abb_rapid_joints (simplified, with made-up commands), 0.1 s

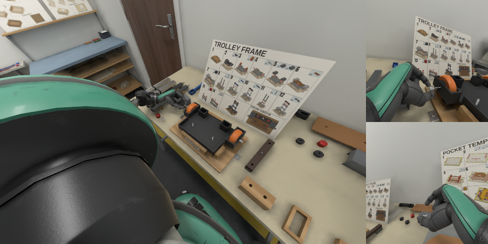R joints -20 56 28 109 137 -42 -28, 471 -322 945, 25 84 -47, 90 -2 44, 17, tips 15 24 124, 15 69 126, 7 43 74, -10 40 66, -21 39 60. L joints -18 44 30 84 133 -64 -41, 411 433 820, 25 -82 -51, -93 -5 -36, 4, tips 16 -32 124, 17 -57 124, 7 -45 62, -10 -43 56, -22 -42 51. Torso joints 208. Base. Head 47 44. Camera 127 60 1251, 36 52 -77, 72 -68 -12
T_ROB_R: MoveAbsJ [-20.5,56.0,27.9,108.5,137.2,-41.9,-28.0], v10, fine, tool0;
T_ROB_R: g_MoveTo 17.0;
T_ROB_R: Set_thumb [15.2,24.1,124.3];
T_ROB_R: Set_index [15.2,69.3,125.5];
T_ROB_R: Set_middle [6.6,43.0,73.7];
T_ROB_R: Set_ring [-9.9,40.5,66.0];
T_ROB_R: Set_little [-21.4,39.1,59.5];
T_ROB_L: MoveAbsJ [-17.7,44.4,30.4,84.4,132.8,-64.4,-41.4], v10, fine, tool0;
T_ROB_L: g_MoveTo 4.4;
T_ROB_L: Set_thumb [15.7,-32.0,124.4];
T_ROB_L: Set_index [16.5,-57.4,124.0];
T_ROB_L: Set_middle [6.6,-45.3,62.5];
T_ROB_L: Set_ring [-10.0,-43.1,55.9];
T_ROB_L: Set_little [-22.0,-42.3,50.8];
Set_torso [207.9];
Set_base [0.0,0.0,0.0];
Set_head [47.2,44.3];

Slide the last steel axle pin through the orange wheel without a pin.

T_ROB_R: MoveAbsJ [-20.4,56.0,27.8,108.4,137.2,-41.9,-28.0], v10, fine, tool0;
T_ROB_R: g_MoveTo 16.8;
T_ROB_R: Set_thumb [15.2,24.0,124.3];
T_ROB_R: Set_index [15.0,69.2,125.1];
T_ROB_R: Set_middle [6.5,43.4,73.9];
T_ROB_R: Set_little [-20.9,39.2,59.3];
T_ROB_L: MoveAbsJ [-19.9,41.9,31.4,88.8,131.8,-60.7,-40.4], v200, fine, tool0;
T_ROB_L: g_MoveTo 0.0;
T_ROB_L: Set_thumb [17.7,-43.2,121.1];
T_ROB_L: Set_index [18.1,-47.2,120.1];
T_ROB_L: Set_middle [6.6,-44.6,62.7];
T_ROB_L: Set_ring [-10.1,-43.3,55.7];
T_ROB_L: Set_little [-21.7,-42.4,50.9];
